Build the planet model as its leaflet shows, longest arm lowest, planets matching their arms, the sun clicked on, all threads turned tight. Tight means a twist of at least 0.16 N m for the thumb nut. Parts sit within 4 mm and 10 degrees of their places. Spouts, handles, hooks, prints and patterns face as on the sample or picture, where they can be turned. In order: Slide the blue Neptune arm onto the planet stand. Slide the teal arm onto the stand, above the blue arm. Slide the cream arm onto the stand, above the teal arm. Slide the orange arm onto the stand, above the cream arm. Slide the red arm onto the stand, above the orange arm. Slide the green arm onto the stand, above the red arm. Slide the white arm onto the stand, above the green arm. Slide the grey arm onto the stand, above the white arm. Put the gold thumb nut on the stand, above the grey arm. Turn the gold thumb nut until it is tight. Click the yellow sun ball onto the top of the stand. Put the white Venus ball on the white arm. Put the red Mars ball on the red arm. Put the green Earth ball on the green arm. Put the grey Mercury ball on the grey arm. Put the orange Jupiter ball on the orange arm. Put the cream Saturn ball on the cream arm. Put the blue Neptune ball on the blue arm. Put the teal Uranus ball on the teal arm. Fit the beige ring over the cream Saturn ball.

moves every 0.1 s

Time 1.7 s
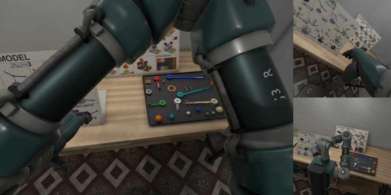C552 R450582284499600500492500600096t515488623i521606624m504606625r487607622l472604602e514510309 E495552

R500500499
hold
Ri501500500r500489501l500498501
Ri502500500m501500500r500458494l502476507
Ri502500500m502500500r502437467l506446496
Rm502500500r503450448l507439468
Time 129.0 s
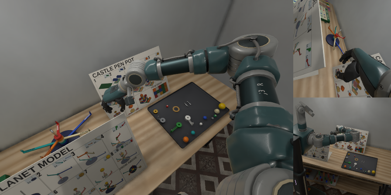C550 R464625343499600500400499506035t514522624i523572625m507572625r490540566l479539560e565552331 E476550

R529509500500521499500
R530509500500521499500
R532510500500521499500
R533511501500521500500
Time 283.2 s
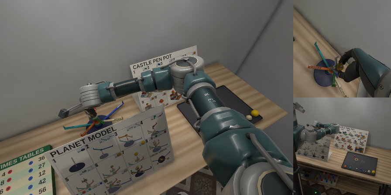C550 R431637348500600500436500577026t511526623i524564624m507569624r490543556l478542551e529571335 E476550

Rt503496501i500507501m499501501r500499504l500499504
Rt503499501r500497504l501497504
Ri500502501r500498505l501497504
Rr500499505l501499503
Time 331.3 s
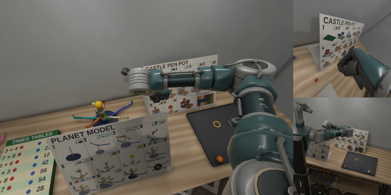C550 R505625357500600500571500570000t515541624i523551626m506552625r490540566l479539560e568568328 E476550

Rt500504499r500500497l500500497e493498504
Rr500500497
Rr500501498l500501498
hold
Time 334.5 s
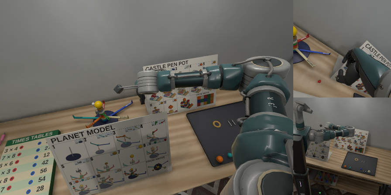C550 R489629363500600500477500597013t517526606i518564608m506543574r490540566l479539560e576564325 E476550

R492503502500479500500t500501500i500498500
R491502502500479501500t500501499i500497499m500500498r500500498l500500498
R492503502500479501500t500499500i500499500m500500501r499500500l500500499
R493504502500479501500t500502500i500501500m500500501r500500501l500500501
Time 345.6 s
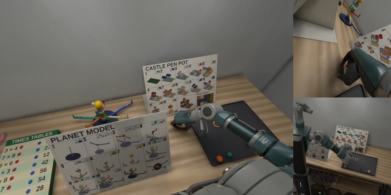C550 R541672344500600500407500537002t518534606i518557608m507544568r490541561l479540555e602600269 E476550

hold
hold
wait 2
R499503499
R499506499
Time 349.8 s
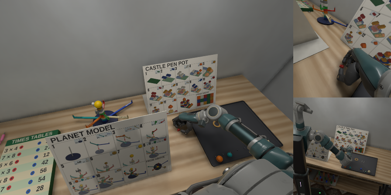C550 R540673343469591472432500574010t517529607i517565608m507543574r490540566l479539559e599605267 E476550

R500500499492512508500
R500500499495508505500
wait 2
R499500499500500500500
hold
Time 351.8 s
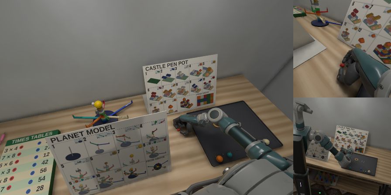C550 R540676343460587470440500580010t517529607i517565608m507543574r490540566l479539559e597608265 E476550

hold
Rt500504500i501495500
Ri500495500
Rt500497499i500499499
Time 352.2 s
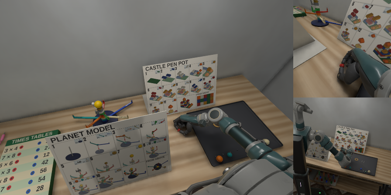C550 R540676343460587470440500580003t518534607i518559608m507543574r490540566l479539559e597608265 E476550

Rt500499498i500498498m500500499r500500498l500500499
Rm500500497r500500497l500500498
Rt500502499i500498499l500500497
Rt500502500m500500497r500500497
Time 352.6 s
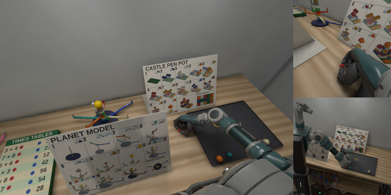C550 R540676343460587470440500580004t518532605i518558607m507543571r490540564l479539557e597608265 E476550

Rm500500497r500501498l500501498
Ri500498500
Rr500501499
R500497499i500497499
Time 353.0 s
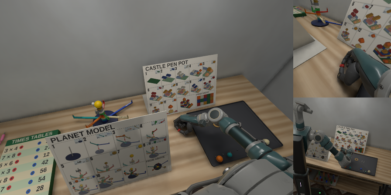C550 R540676343460587470440500580003t518533606i518558608m507543569r490541561l479540555e597608265 E476550

R500494499501500499500t500501500
R499492500504498496500
R498493500507497491500
R499495499509496488500
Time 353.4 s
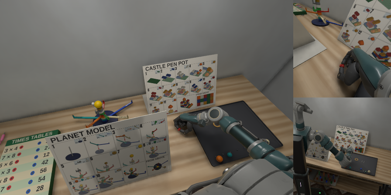C550 R540673343466590473438500579003t518533607i518558608m507543568r490541561l479540555e599606265 E476550

R500498498511496487500
R499499499511495488500
R499499499511495488500
R498498500512495487500
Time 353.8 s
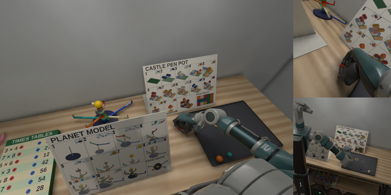C550 R541673344484598485433500575002t518533607i518558608m507543568r490541561l479540555e602602264 E476550

R499499499513495487500
R498499499513495487500
R499499499513495487500
R498499499514495487500
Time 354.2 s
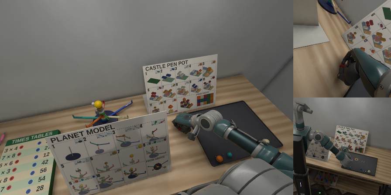C550 R542673344502600502429500570002t518533607i518558608m507543568r490541561l479540555e602601262 E476550

R499499500514495488500
R499500499514495488500
R499500500514495488500
R499499499514495488500
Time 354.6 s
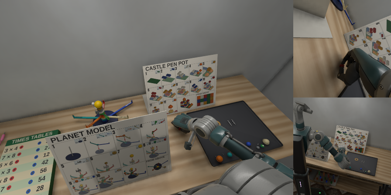C550 R542673345518596521424500565002t518533607i518558608m507543568r490541561l479540555e599606256 E476550

R499499500514495489500
R499499500514495489500
R498500500514495489500
R499500499514496490500
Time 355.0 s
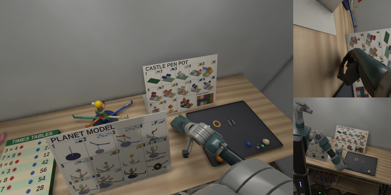C550 R543672346530586540420500560002t518533607i518558608m507543568r490541561l479540555e595611248 E476550

R499501499514496491500
R499501499514496491500
R499501499513496491500
R499500499508497494500
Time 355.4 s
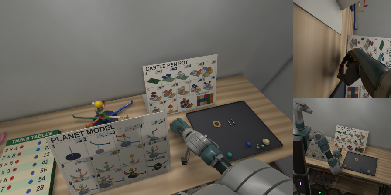C550 R543672346538573557417500555002t518533607i518558608m507543568r490541561l479540555e588617239 E476550

R500500500
hold
hold
hold
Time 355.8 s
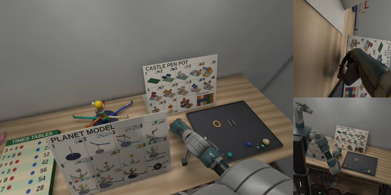C550 R543672347539570560416500554002t518533607i518558608m507543568r490541561l479540555e587617238 E476550

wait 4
R499500501
Rt500502498
hold
hold
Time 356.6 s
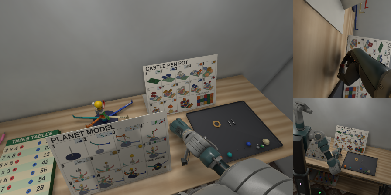C550 R543672347539571559416500554002t518534606i518558608m507543568r490541561l479540555e587617239 E476550

R499501499
R500503499
R500504500
R499503500
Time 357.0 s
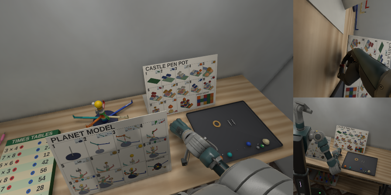C550 R543673347539570559416500554002t518534606i518558608m507543568r490541561l479540555e587617238 E476550

hold
R499501499
hold
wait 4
R499501499
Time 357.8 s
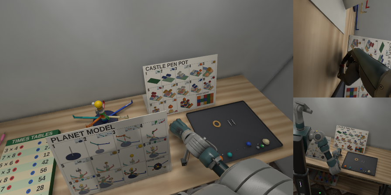C550 R543674347539571559416500554002t518534606i518558608m507543568r490541561l479540555e587618238 E476550

hold
R499501500
hold
hold
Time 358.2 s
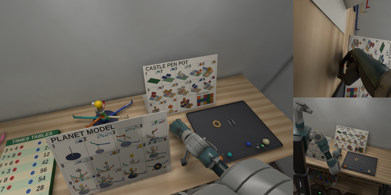C550 R543674347539571559416500554002t518534606i518558608m507543568r490541561l479540555e586618238 E476550

hold
R500501499
Rt500501500
hold
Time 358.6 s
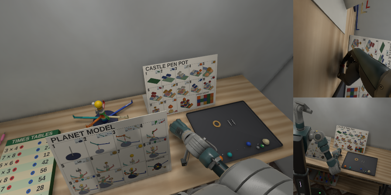C550 R543675347539570560416500554002t518534606i518558608m507543568r490541561l479540555e586618238 E476550

hold
Rt500501500i500499500
Rt500500499i500499500
Rt500499500i500501500
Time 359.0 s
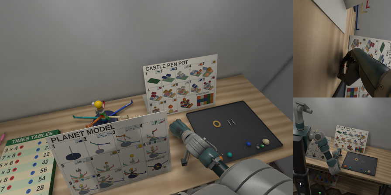C550 R543675347539571559416500554002t517534606i518558608m507543568r490541561l479540555e586618238 E476550

Rt500498500i500502500
R499500500t500497501i499503500
Rt500497500i499503500
Rt500497500i499505500
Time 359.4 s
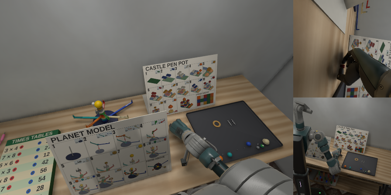C550 R543675347539571559416500554007t517530606i518561608m507543568r490541561l479540555e586618238 E476550

hold
Ri499504500
Ri500501500
Ri500499500
Ri500499500m500500502r500500502l500500501
Rm500500504r500499503l500500502
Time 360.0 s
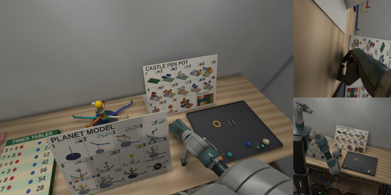C550 R543675347539571559416500554010t517529606i518564608m507543570r490541562l478540556e586618238 E476550

Ri500501500m500500504
Rm500500503r500500502l500500502
R499499499m499500502r500500502
R499494499
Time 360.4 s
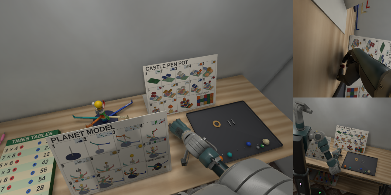C550 R543674347539571559416500554010t517529606i518565608m506543573r491540565l478540558e586618238 E476550

R499488499l500499501
R499481500l501499501
R499478500
R500478500
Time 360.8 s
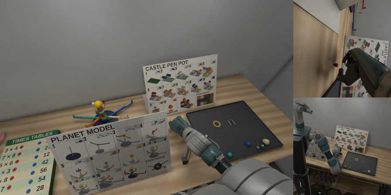C550 R543667347539570560416500554010t517529606i518565608m506543574r491540566l479539559e589616239 E476550

R500482499
R499489499
hold
hold
hold
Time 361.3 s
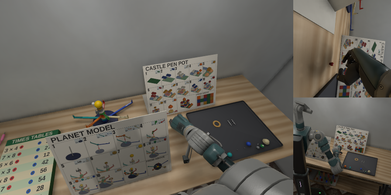C550 R543663347539571559416500554010t517529606i518565608m506543574r491540566l479539559e591614240 E476550

hold
Rt500497505i499504506m500500505
Rt500487514i499516515m499504521
Rt501475517i501529516m499525542
Rt500467511i503531509m500549543
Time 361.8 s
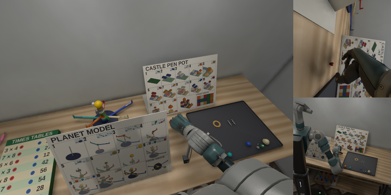C550 R543663347539570560416500554048t518510622i517590625m505555608r491540566l479539559e591614240 E476550

Rt499472503i506521501m501557527
Rt498484499i504509499m501536508
Rt498493499i504504499m501519501
hold
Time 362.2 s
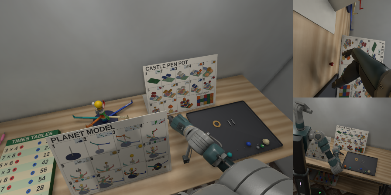C550 R543663347539570560416500554096t516488623i523605624m506604625r491540566l479539559e591614240 E476550

hold
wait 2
R500499500497502502500t500509501i500491501m500495499
R500498500493504505500t500512501i500486501m500489499
R499496501489506508500t500513501i500486501m500488500
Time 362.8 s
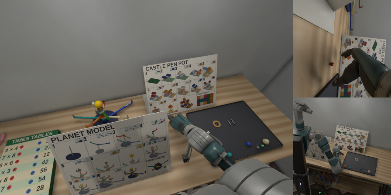C550 R543663347538574556417500556088t516495624i524597625m506601625r491540566l479539559e592613241 E476550

R499495500486507510500t499513500i500488500m500487500
R499495500485508511500t499513500i500488500m500487500
R500495500485509511500t500513500i500489500m500488500
R500496500486509512500t500512500i500488500m500488500e506494515
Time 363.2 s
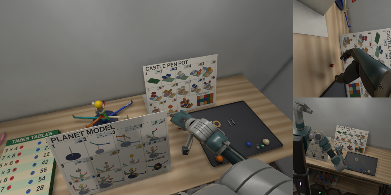C550 R543662346531588536424500565057t515511624i524581625m506584625r491540566l479539559e596610249 E476550

R500495500486508512500t500510500i500488500m500488500e505494513
R500496500486508513500t500509500i500488500m500488500e505494512
R501496501487508513500t500509500m500488500e506493512
R501497500487509513500t500509500i500494500m500490500
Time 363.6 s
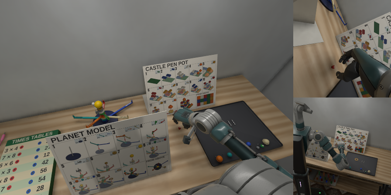C550 R543661346517597516432500573030t515523624i524567626m506569625r491540566l479539559e598608254 E476550

R501497500488508513500t500503500i500496500m500495500
R501497499490507511500t500504500m500497500
R501498499493505509500t500502500i500498500
R500499499t500504499i500497499m500498499r499500498l500500498
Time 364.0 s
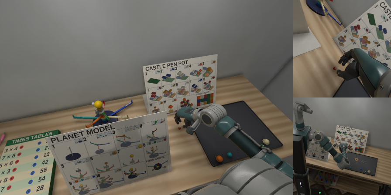C550 R542660345502600501439500579020t515529625i524563626m506563625r491540566l479539559e599607256 E476550

Rt500501500i500499500m501500500r499500500l500500501
Rt500501500i500501500m500500501r500500501l500500501
hold
R499499499
hold
Rm500500499
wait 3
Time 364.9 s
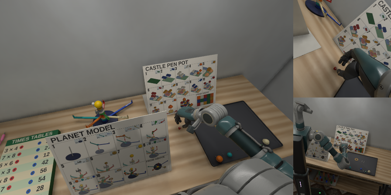C550 R542660345500600500439500579018t515530624i524563625m506563625r490540566l479539560e599607256 E476550

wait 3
R500507498
R500514497
R500520497
R499521498
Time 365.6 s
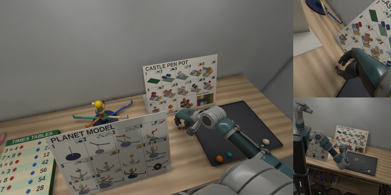C550 R543665345501600500439500579018t515530624i524563625m506563625r490540566l479539560e598608255 E476550

R499518499
R499513499
R499506500
hold
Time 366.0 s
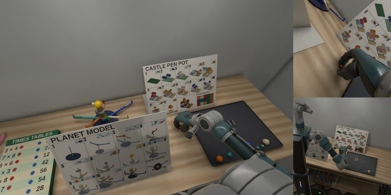C550 R543671345500600500439500579018t515530624i524563625m506563625r490540566l479539560e596610255 E476550

hold
hold
Rt500505500i500495500m500496500
hold
Rt500505500i500495500m500496500
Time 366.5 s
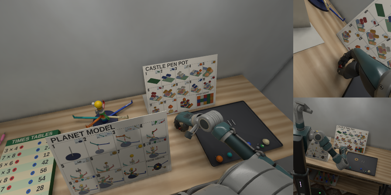C550 R543671345500600500439500579010t515534624i524559626m506559625r490540566l479539560e596610255 E476550

Rt500504500i500494500m500496500
Rt500504500i500494500m500496500
Rt500501500i500499500m501500500
Rt501505498i499499499m500499499r500500498l500500499
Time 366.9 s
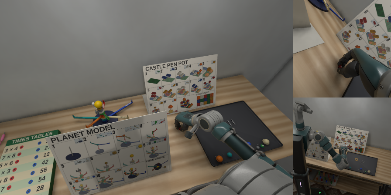C550 R543670345500600500439500579007t515535625i524556626m507558625r490540566l479539560e596610255 E476550

Rr500500497l500500497
Rt501507498i499496499m499496499
Rt500506499r500500497l500500497
hold
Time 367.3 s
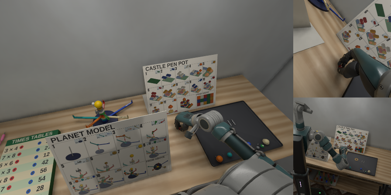C550 R543670345500600500439500579006t515536625i524556626m506557625r490540562l479540556e596610255 E476550

hold
Rr500501499l500501499
R500499499
R500492499
R499482500
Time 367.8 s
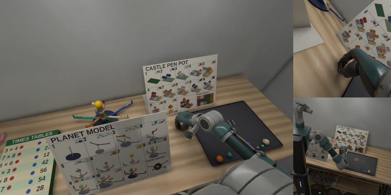C550 R543670344500600500439500579005t515536625i524556626m506557626r490541561l478540555e597609255 E476550

R497467503500501500500
R495457506
R492451513500501500500
R488451519500501500500
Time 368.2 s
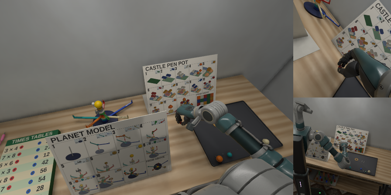C550 R541654347500600500440500580005t515536625i524556626m506557626r490541561l478540555e599606259 E476550

R482453526500503500500
R476457529500504500500
R471462529500505500500
R466466527500506500500
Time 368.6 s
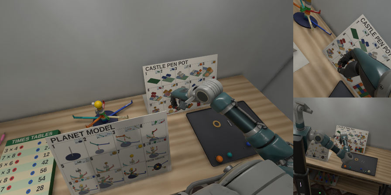C550 R533637358500600500444500583005t515536625i524556626m506557626r490541561l478540555e597603275 E476550

R460470523500508500500e471509545
R454474518501510500500
R449480510501511500500
R449486504501511500500
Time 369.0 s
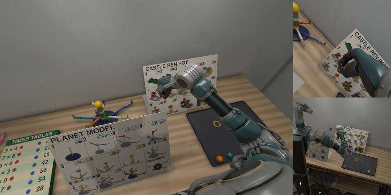C550 R515627366500600500455500589005t515536625i524555626m506557626r490541561l478540555e584608292 E476550

R456496498501509500500
R466504496501507500500
R480511495500505500500
R490513497
